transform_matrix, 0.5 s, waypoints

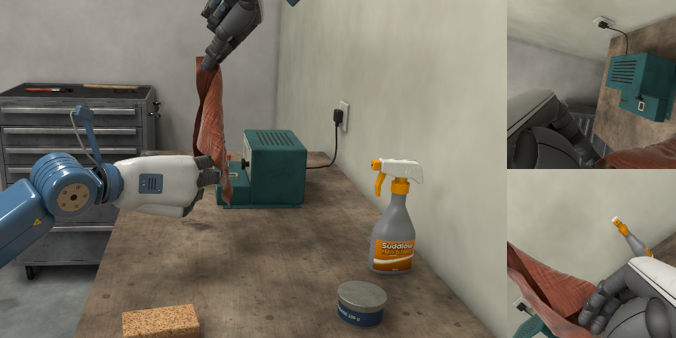R 664 87 174, 19 96 -22, 98 -20 0, 24, tips 22 43 177, 34 89 178, 9 89 178, -14 57 93, -30 55 84. L 706 127 379, -53 19 -83, -34 -94 0, 0, tips 21 -56 177, 23 -75 179, 9 -64 89, -14 -61 80, -31 -59 72. Camera 762 -856 469, 3 95 -30, 100 -2 4
right matrix: 0.041 0.981 0.192 0.664 0.212 -0.196 0.957 0.087 0.976 0.001 -0.216 0.174; gripper: 0.024; thumb: 0.022 0.043 0.177; index: 0.034 0.089 0.178; middle: 0.009 0.089 0.178; ring: -0.014 0.057 0.093; little: -0.030 0.055 0.084
left matrix: 0.776 -0.344 -0.528 0.706 -0.285 -0.939 0.193 0.127 -0.563 0.000 -0.827 0.379; gripper: 0.000; thumb: 0.021 -0.056 0.177; index: 0.023 -0.075 0.179; middle: 0.009 -0.064 0.089; ring: -0.014 -0.061 0.080; little: -0.031 -0.059 0.072

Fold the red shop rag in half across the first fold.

right matrix: 0.046 0.978 0.204 0.670 0.208 -0.209 0.956 0.108 0.977 -0.001 -0.213 0.174; little: -0.030 0.056 0.084
left matrix: 0.776 -0.344 -0.528 0.706 -0.284 -0.939 0.194 0.126 -0.563 0.000 -0.827 0.379; thumb: 0.022 -0.074 0.172; index: 0.026 -0.056 0.172; ring: -0.014 -0.062 0.079; little: -0.030 -0.059 0.072
